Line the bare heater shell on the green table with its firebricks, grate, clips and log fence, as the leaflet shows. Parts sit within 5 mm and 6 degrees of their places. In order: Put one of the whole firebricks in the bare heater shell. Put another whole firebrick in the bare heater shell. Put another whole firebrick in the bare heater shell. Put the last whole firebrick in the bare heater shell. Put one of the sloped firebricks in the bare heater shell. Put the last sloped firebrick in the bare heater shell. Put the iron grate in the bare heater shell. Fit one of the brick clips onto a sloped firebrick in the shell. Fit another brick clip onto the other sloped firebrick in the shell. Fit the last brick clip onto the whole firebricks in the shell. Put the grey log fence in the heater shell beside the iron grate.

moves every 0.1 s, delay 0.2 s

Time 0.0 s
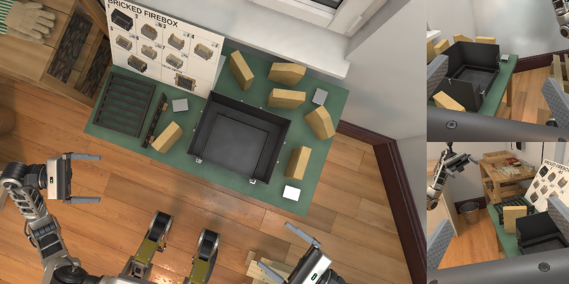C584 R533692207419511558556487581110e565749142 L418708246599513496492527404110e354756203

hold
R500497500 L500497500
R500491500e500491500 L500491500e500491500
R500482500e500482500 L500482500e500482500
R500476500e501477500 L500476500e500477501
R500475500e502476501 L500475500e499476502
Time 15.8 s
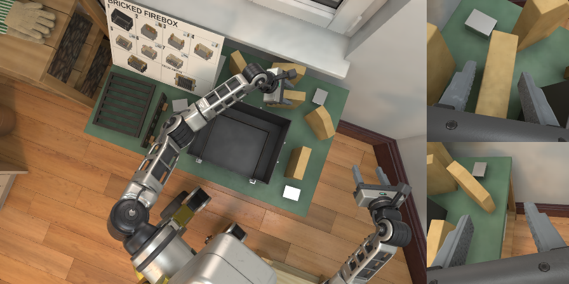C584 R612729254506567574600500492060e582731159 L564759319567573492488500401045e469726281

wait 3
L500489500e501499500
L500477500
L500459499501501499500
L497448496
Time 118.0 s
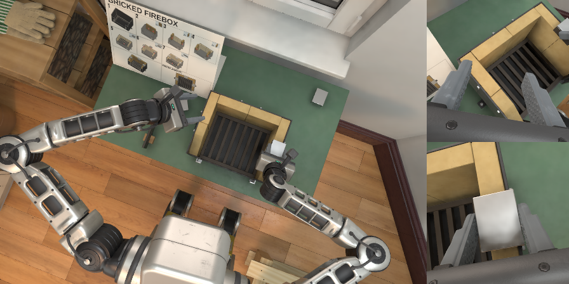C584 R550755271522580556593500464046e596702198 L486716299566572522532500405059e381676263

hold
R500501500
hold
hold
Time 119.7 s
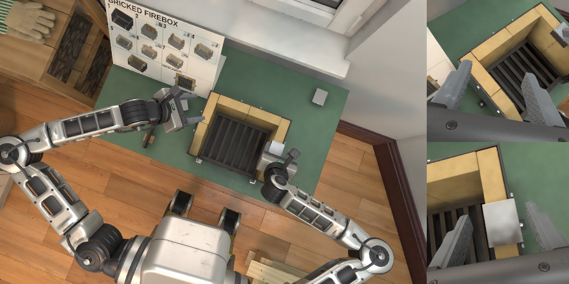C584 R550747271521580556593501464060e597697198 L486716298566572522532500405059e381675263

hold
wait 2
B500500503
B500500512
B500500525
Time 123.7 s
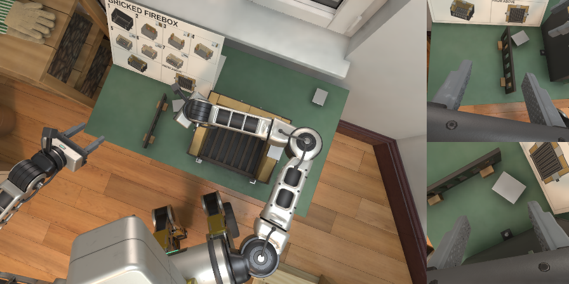C584 R468756308466592519550500587068e553696269 L409716281540571558583500444059e346676189

R493526514498471492505
R494529514499472491500
R494530513500474492500
R495527510500480494500
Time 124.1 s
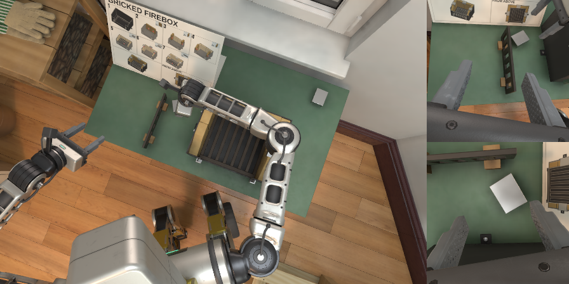C584 R465768313474597502510500600073e539701273 L409716281540572558583500444059e346676189

R497521508501486495500
R499512504501493497500
R500504502501498499504
hold
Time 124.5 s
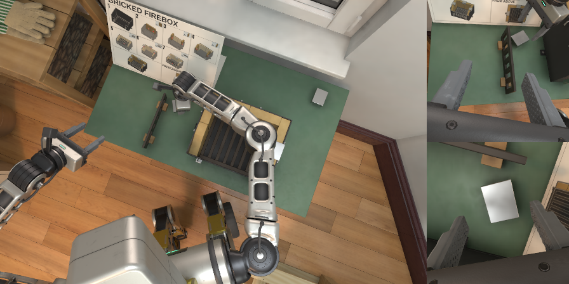C584 R464777317481598497488501599073e528705273 L409716281540571558583500444059e346676189

R501500500500500500497
hold
R500500500
hold
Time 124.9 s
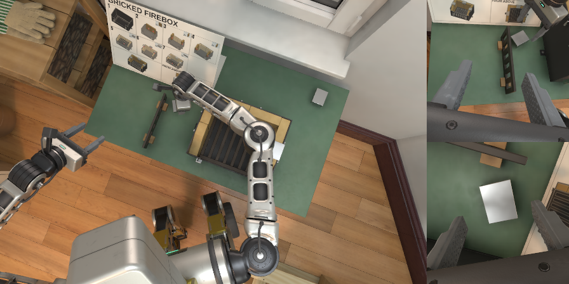C584 R464777317481598497487500599074e528705273 L409716281540571558583500444059e346676189

hold
R499508500500500500497
R497517500501500500493
R497525500
R496527500
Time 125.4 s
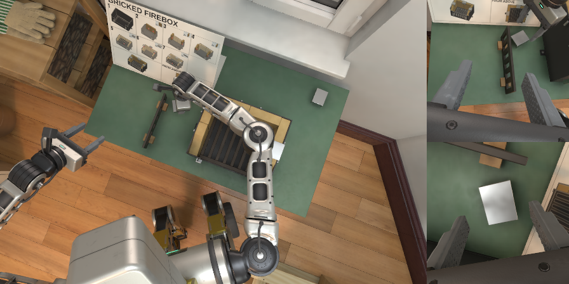C584 R463781317481598498487500599067e527707273 L409716281540571558583500444059e346676189

R498523500
R499518500
R500514500
R500511500
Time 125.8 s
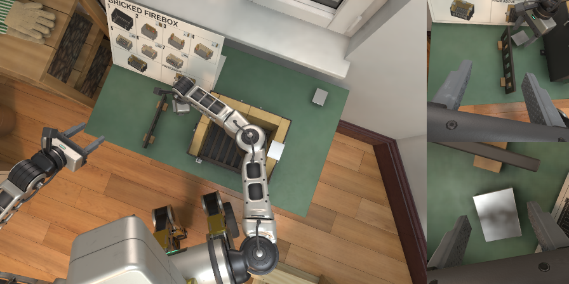C584 R463791317481598498487500599067e523712272 L409716281540571558583500444059e346676189

R500506500
hold
hold
R500500500500500500460
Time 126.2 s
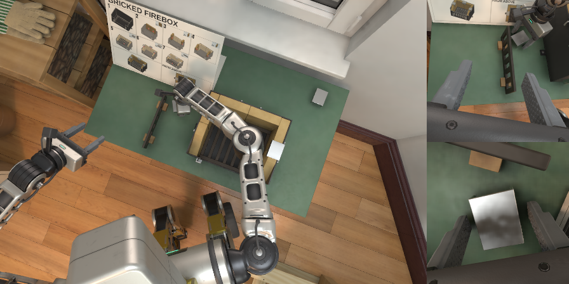C584 R462793317481598498487500599067e521714271 L409716281540571558583500444059e346676189

R500500500500500500460
R500500500500500500460
R500500500500500500490
R500500500500500500490
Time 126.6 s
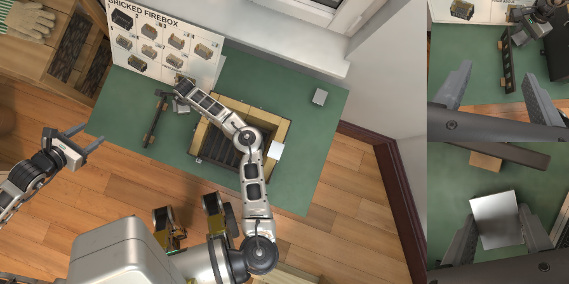C584 R462793317481598498487500599046e521714271 L409716281540571558583500444059e346676189

R500500500500500500490
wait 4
R500490500
R500477500
R500462501
R500452500
R503447498499506500500
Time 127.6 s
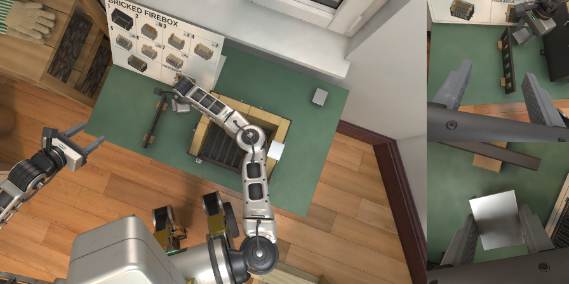C584 R462782317481598498487499599046e525709273 L409716281540571558583500444059e346676189

R505447495499513500500e522469504
R508454493500520500500
R510462491500525500500
R511471490499528500500
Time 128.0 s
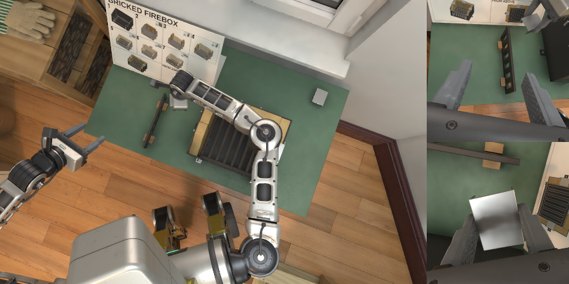C584 R464763315481598502505499600046e534697274 L409716281540571558583499444059e346676189

R511477489499529500500
R512483489500529500500
R512486490500529500500
R512489490500530500500
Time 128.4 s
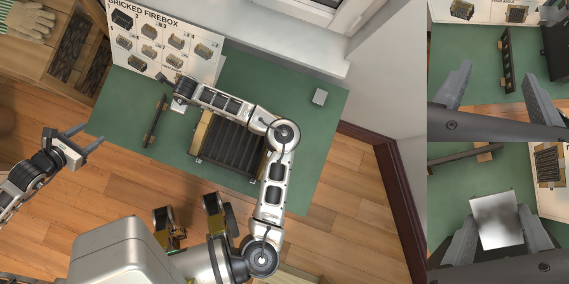C584 R469752310483598509545499589046e543691273 L409716281540571558583500444059e346676189

R512492489500530500500
R512494489500529500500
R512496489499529500500
R513497489499529500500
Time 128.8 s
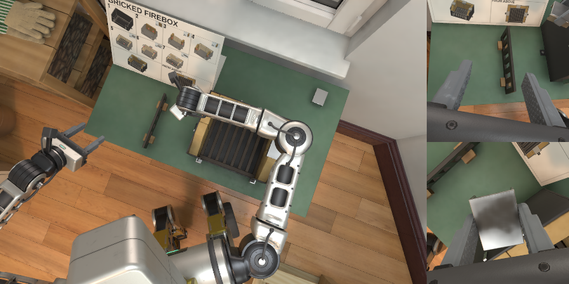C584 R475748305489598516582499557046e548688272 L409716281540571558583500444059e346676189

R513498489500529500500
R512499489500529500500e505496498
R512500488500529500500e505496498
R512500488500529500500e505497498
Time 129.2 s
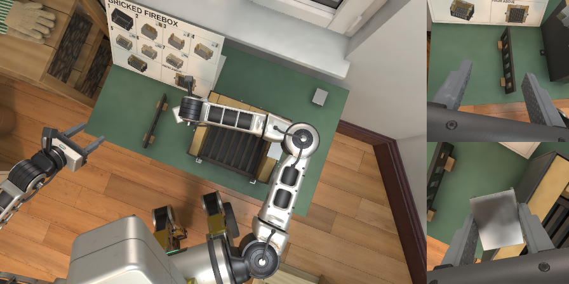C584 R480748301496598519597500523046e551687270 L409716281540571558583500444059e346676189

R513501488500529500500
R512501489500527500500
R510501490499524500500
R507500493499517500500
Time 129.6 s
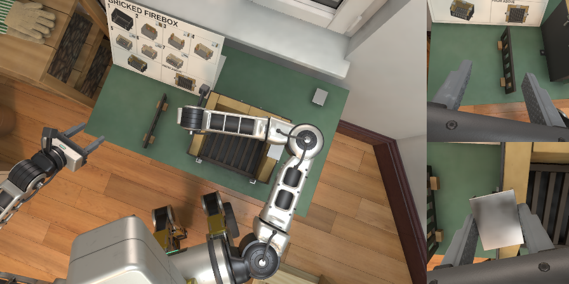C584 R486748296504598519597500477046e553687269 L409716281540571558583500444059e346676189

R504500496500510500500
R502500498
R500500499500501500500
R500500500
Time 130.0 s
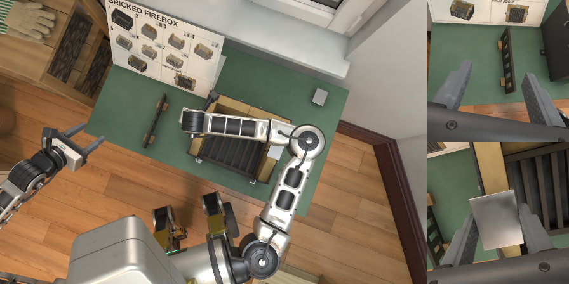C584 R487748294507598518593500464046e554687269 L409716281540571558583500444059e346676189

hold
R500501500
R499507500
R499513499501500500500
R499515499
R499513499
